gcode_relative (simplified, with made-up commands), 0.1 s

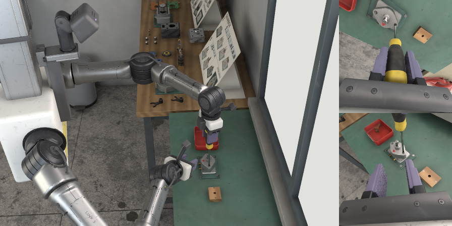R 509 -135 158, 64 64 -43, 71 -71 1, 36. L 607 -67 204, -1 1 -100, 17 -98 -2, 29. Base. Camera 249 -1225 1280, 14 77 -62, 98 -21 -4

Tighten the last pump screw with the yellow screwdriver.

T2 G91 G1 X-0.6 Y1.1 Z0.0 A-0.1 B-0.1 C-9.4 S0.1
